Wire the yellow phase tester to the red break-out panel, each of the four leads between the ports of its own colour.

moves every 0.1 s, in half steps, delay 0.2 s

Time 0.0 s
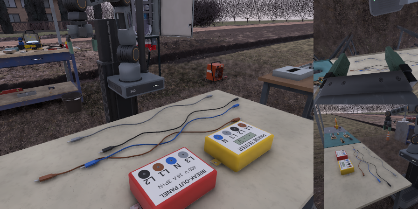C524 R416533465500600500583500556094e450470542

hold
B504500500
B516500500
B531500500
B543500500
B551500500
B556500501
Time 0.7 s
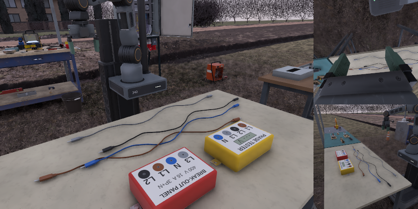C524 R420533459501600500583500556094e454470536

B556500501
B551500501
B541500500
B529500500
B515500500
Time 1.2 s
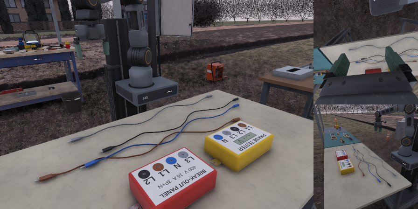C524 R438533432500600500583500556094e470470512

hold
hold
hold
hold
hold
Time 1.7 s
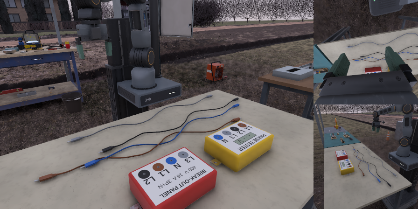C524 R441533428500600500583500556094e475470505

R495506493501492506460
R493514482502484513460
R489520473503478517460
R484526466505474519500
R483530462504472521460
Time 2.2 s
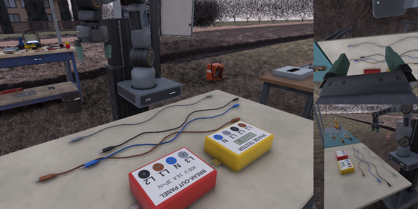C524 R440535426494600501578504563093e475471504

R483532460502474523460
R483532458502472523460
R483532458504472521465
R483532458504472521500
R483532458502472523500
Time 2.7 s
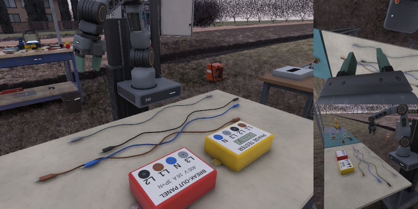C524 R435544415474597501556515581048e473473494

R485532459502472523500
R485532459504472523500
R485532459504472521500
R483532458502472521500
R485532461502472523500
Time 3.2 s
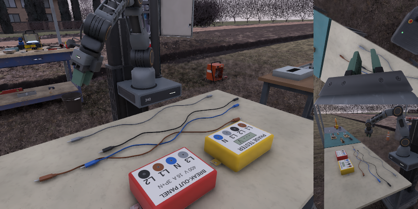C524 R431553403455589495528520594026e472476484

R487534463504474523500
R488538465504474523500
R488540465502472523500
R491542470502472521500
R493546474504472521500
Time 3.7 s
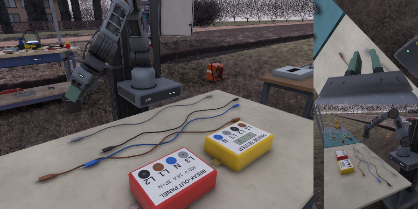C524 R427563393440578484498519598026e471481474

R494548477504472523500
R495548481504472523500
R499550486504472521500
R500548488502472521500
R501544492502470523500
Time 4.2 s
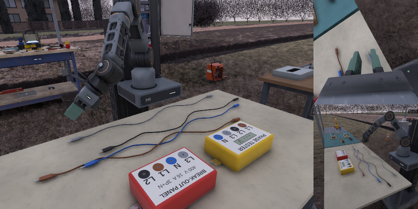C524 R425576386431566469469512594026e471487466

R503536494504472521500
R503526496503478517500
R502516498502484513500
R500508500
R500502500500498502500
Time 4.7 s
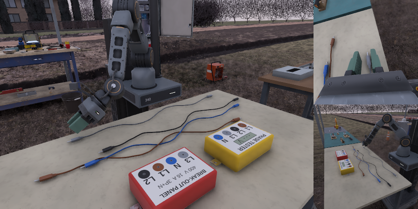C524 R426587385430554454446501584026e470492460

hold
hold
hold
R500524502500500500494
R502546502
R502542502500502500500
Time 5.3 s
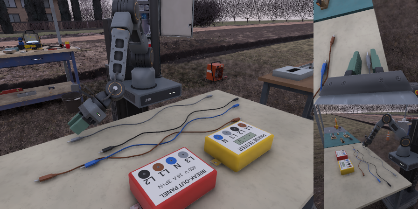C524 R426587385430553453444500583026e470493459

R502524502
hold
hold
R500500498
R500500500500500500479
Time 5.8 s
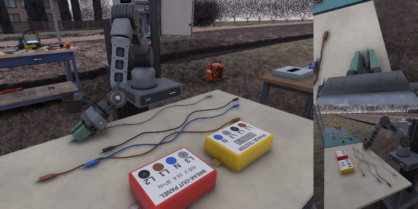C524 R426596386429553453445500583020e469498455

R500500500
hold
hold
hold
hold
hold
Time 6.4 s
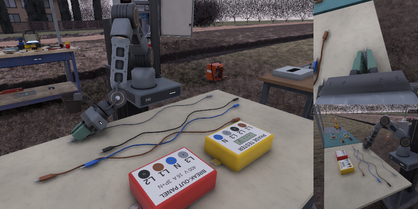C524 R426596386429553453445500583011e469498455

hold
R502484498498506491500
R506466499495512485500
R509450498494518479500
R511440496493522474500
R517434495491524470500
R526434493491524470500
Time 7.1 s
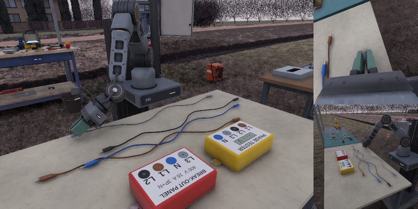C524 R427589385431559457453508588010e470493459

R533438488491524472500
R539446485491524472500
R550456481491524470500
R559464478491524470500
R564474475491524470500
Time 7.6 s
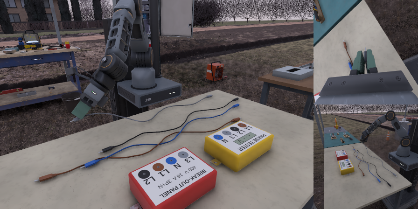C524 R435572382440573466478526594010e473485467

R566484474491522470500
R566494472491522470500
R568500472491524472500
R570502472491524472500
R570504472489524470500
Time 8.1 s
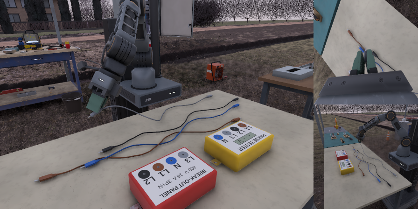C524 R452565375456585471509537593010e477486466

R571504470489524470500
R570504472491522472500
R572504473491522472500
R571504470491524470500
R571504470491524470500
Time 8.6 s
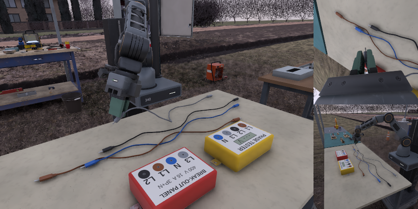C524 R472566367473592471540538583010e482490461

R573504471489522472500
R575502471489522472500
R573502471491524470500
R573504471491522470500
R573504471489522472500
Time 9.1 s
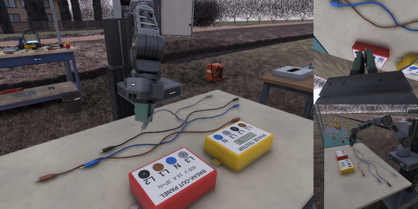C524 R492567358492594466567531568010e486496456

R568508472489524472500
R559516476491524472500
R544526482491522470500
R528532489491522472500
R513528496492518478500
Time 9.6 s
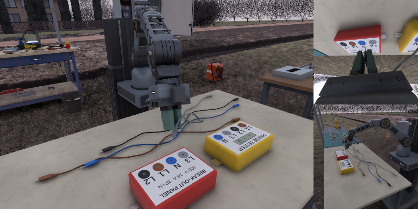C524 R511569350508590458587514548010e491502452

R506520499495512485500
R500510500498506491500
R500504500499502496500
R500500500
hold
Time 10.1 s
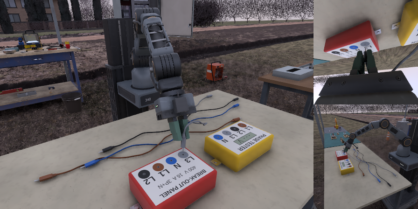C524 R515576349518585450594500534010e491502451

hold
R500506500
R502512498
R502514498
R500512500
R500512502
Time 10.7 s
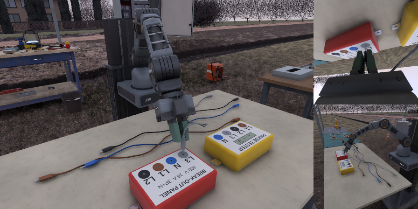C524 R515577349518585450594500534010e491503451

R500516502
R500522502502500500500
R500528502504500503500
R500530502506500503500
R500534502
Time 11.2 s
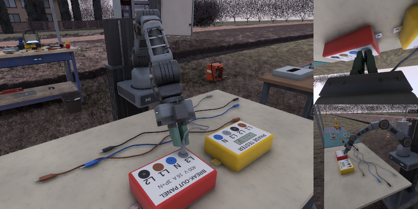C524 R515580349518584450594500534010e491504450

R500530502
hold
R500528502508500501500
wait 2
R500512502504500501500
R500500502502500500500
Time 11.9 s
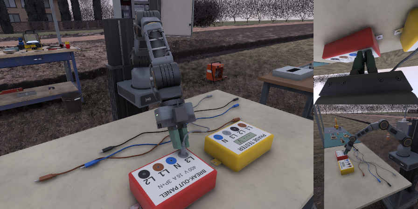C524 R515582348518585450594500533010e492505449

R500498502
hold
hold
R500496502500500500516
hold
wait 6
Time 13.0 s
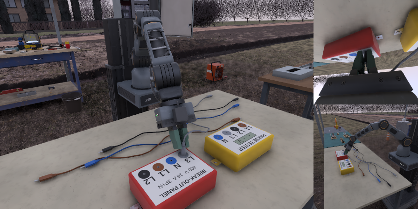C524 R515582348517585450594500533010e492505450

hold
hold
hold
hold
R499494504
R496484509
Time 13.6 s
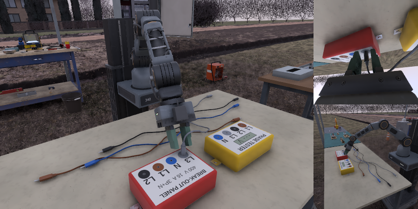C524 R515581349517585450594500533026e492504450

R493472517501496504500
R490462521504490511500
R485456524507484518500
R481454527508480524500
R473454525509478528500
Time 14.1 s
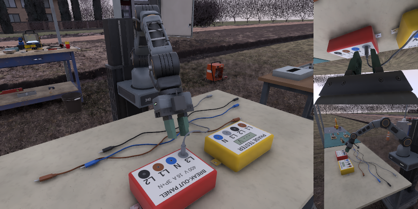C524 R513574353515587453592505538026e491500453

R467458522509478530500
R458464519509478530500
R450472515511476528500
R443482510511476528500
R442492504509478528500
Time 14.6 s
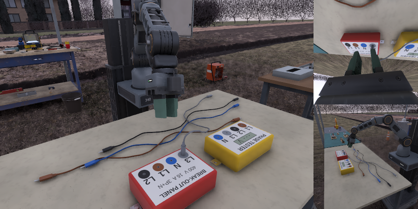C524 R506564359502592461580522556026e489494458

R443500500509478528500
R442504497511476530500
R442508493511476530500
R443508491509478528500
R444510494509478528500
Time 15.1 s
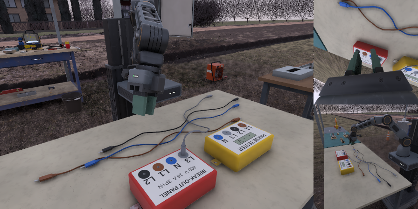C524 R488562360482594470554535577026e487494457

R444508494509478530500
R445508492509476530500
R445508492509476528500
R447508492509478528500
R446510494509478528500
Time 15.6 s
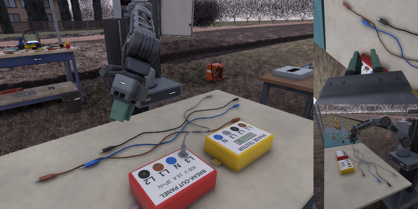C524 R472564358464589472524538589026e484498454

R449512493509476528500
R449516493509476530500
R452522493509478530500
R457530492509478528500
R463536493509476528500
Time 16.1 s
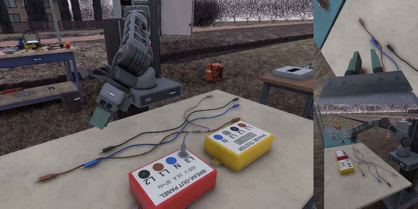C524 R458568356447579469493532594026e482500452

R471540495509476530500
R479546494509478530500
R487548494509478528500
R492548497509476528500
R498540498507476528500
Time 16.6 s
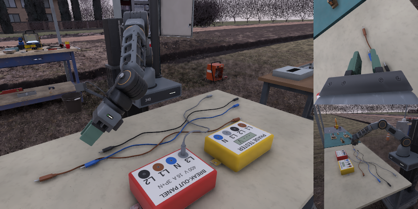C524 R449578354435567464468519593026e480505448

R503532496507480526500
R503524496507484520500
R502514498504490513500
hold
hold
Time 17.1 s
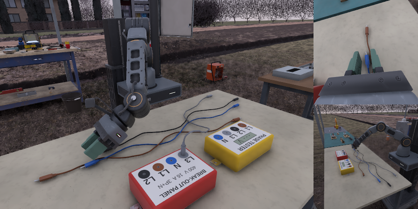C524 R449589354429554455446501584026e482511445

hold
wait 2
R496514497500500500492
R493526495500502500500
R495526495
R499518496
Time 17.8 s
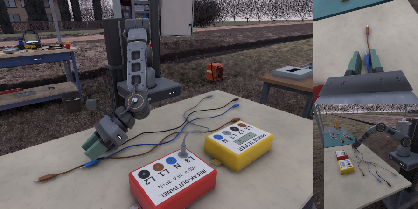C524 R449589353429553454446500584026e482512444

R503508492
R508504489
R510500488
R508498487
hold
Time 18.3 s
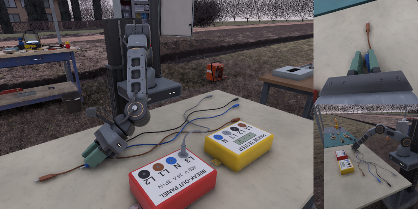C524 R449594351428553455447500585018e482517442

hold
R500500500
hold
hold
hold
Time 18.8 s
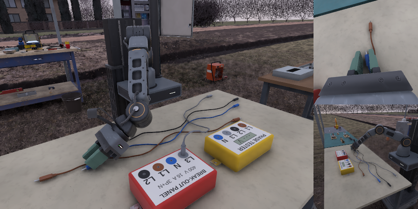C524 R450594350428553455447500585018e483518441

R505504505500492500500
R508506510500486500500
R504504509500490500500
R502504502
hold
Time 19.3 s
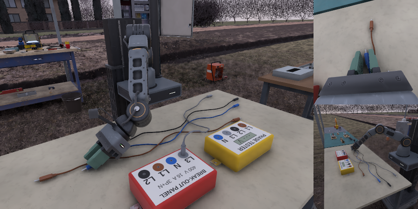C524 R451595351431553451442500582018e483516442

hold
R500498500500500500481
hold
R500500500
hold
hold
